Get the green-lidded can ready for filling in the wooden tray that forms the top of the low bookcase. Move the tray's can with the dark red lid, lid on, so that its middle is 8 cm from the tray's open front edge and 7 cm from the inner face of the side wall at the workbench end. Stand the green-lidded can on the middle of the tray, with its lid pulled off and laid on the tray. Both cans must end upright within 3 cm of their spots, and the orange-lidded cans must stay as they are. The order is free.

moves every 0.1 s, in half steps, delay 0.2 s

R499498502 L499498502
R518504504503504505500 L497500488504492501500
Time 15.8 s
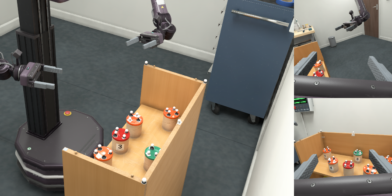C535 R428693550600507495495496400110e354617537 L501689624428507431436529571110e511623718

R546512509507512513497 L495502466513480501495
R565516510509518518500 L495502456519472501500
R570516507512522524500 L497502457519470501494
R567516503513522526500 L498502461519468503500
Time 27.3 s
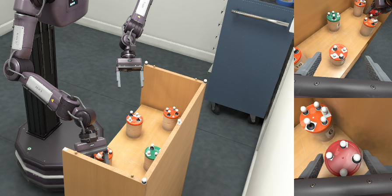C535 R473754483524583450410500457085e386693561 L500721585514562423402500482092e515645705

R491428536495492497500
R496414547492484492500e460506527
R513420557489478488500e460504527
R536440567486472487500e464496513 L501498502
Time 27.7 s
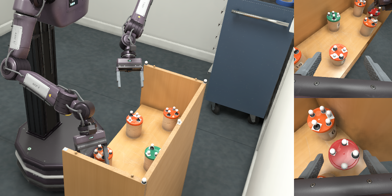C535 R472742488528581449412501453085e379694565 L500721585514562423402500482092e515645705

R558470570484470486500e472488497
R569498567484470486500e484486486
R575512565484470486504e497490482
R576516563484470486500e511498485
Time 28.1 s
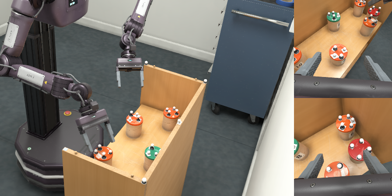C535 R481733502547572448424503435085e372692566 L500721585514562423402500482092e515645705

R577518565484470486508e521504493
R578518569486470485500e531508498
R575516565488474487503e536512503
R562514554489482490500e537514507
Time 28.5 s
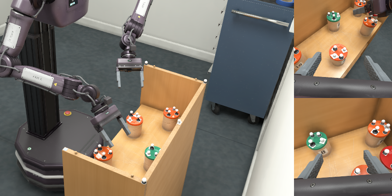C535 R498737516565560453441502420093e376692564 L500721585514562423402500482092e515645705

R541508537494490493500
R517502518
R501498504500498500500
hold
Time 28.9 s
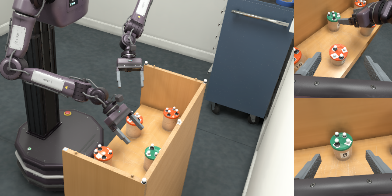C535 R510740526574553458450500413096e381694565 L501721585514562423402500482092e515645705

hold
R514518492494500491500
R533538483489500482500
R540550479488500476500
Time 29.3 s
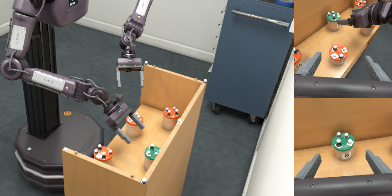C535 R510740526574552458451500413096e383694565 L500721585514562423402500482092e515645705

R538554480485500473500
R534560481485500475500
R532562481488500476500
R536554480492500486500
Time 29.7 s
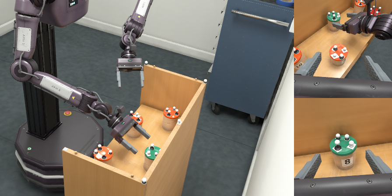C535 R519752521582534454451500413096e396698570 L501721585514562423402500482092e515645705

R542542479497502495500
R540526479
R529514486500500500500
R514504492
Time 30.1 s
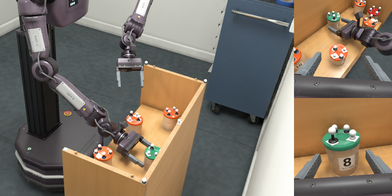C535 R527763516585524452451500413096e418695573 L500721585514562423402500482092e515645705

R504498499
hold
R496496501500500500460
R496498501500500500460
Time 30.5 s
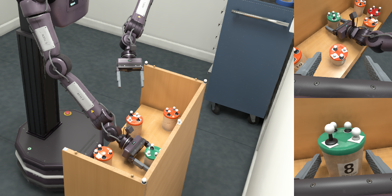C535 R531765514585524452451500413096e423693573 L500721585514562423402500482092e515645705

R498498501500500500460
hold
hold
R497494503500500500460
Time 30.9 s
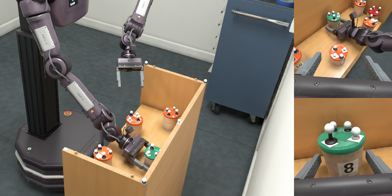C535 R531765514585524453451500413089e424693573 L500721585514562423402500482092e515645705

R497496503500500500490
R498496501500500500490
R499496502500500500490
R498488501
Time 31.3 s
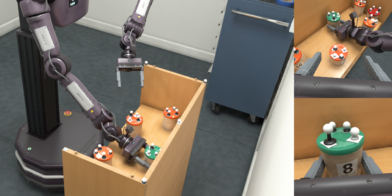C535 R531765514585524453451500413070e423693573 L500721585514562423402500482092e515645705

R496476501
R496468501
R497468503
R499476502
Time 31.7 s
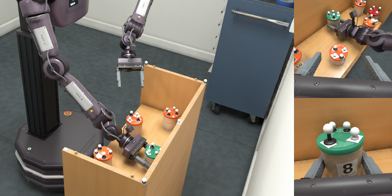C535 R531762514585525453451500413070e418695571 L500721585514562423402500482092e515645705

hold
hold
hold
R478496518
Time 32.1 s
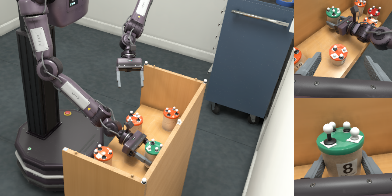C535 R530758514585524453451500413070e415695570 L500721585514562423402500482092e515645705

R455496534e441518513 L497500497
R435498546498494501500e420518511 L489506472
R429496554498488499500e409510501 L483514442
R426498557499482498500e407500493 L479520419
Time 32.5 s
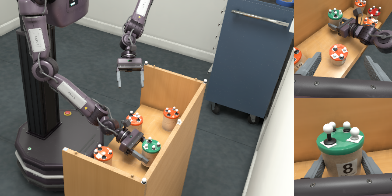C535 R524758519585525453451500413070e402698572 L500722584514562423402500482092e515646702

R426498557499478498500e412490488 L476524407499498498500
R426500559500476500500e417482484 L475524403
R430498558500478500500 L473524406
R442498548499482498500 L477520421
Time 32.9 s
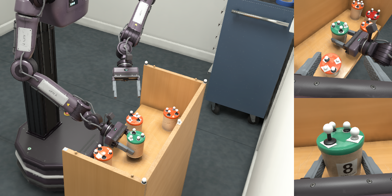C535 R507758531590524465464500407070e381696570 L496727565515562423402500481092e510653682

R456498538499488498500 L482514441
R476498521 L492506471
R492498508 L497500495
hold
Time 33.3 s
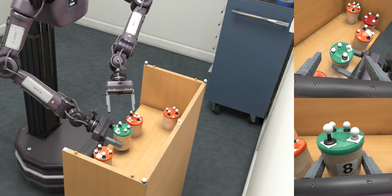C535 R496758541594524476475500403070e372693568 L491731549515562423402500481092e504657669

hold
hold
hold
R500498500
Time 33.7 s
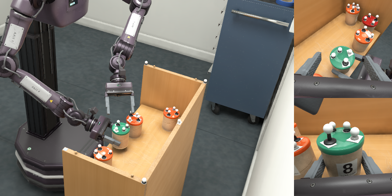C535 R495758541594524476475500403070e372693568 L491731549515562423402500481092e504657670

R499498498 L499496502
hold
hold
hold
L501524489
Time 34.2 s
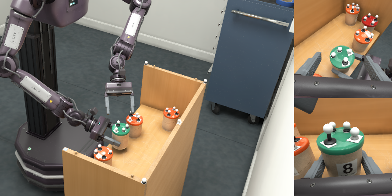C535 R496758540594524476475500403070e372693568 L491731549515562423402500481092e504657670

L504548474
L505556465
L506552467
L504540476
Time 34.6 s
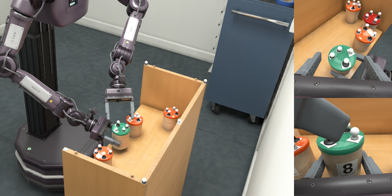C535 R496758540594524476475500403070e372693568 L492739543515562423402500481092e498661664

L502524485
R499496504 L500510494
L500502500
hold
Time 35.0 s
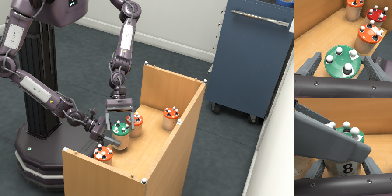C535 R496758540594524476475500403070e372693568 L493746539515562423402500481092e492665659

L501498504500500500460
L501498502500500500460
L499498502500500500460
hold
L499498504500500500460
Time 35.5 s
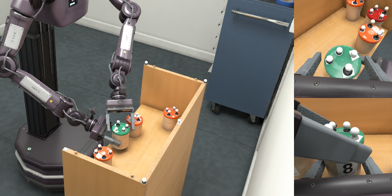C535 R496758540594524476475500403070e372693568 L493746539515562423402500481087e492665659

L499498502500500500490
L499496502500500500490
L499490502500500500490
L499480502
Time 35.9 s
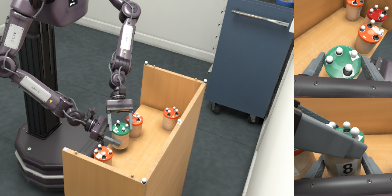C535 R495758541594524476475500403070e372693568 L493746539515562423402500481076e492665659

L499464502
L499454504
L501470502
hold
